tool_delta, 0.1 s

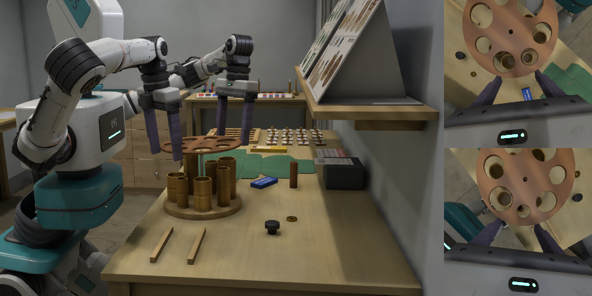R -146 283 1170, 9 99 6, 64 -1 -77, 93. L 25 281 1312, -10 99 -8, -64 0 77, 93. Base. Camera 458, 0 23 97, 100 2 0

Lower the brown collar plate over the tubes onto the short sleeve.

R511493506501503503499 L500502506500502502499
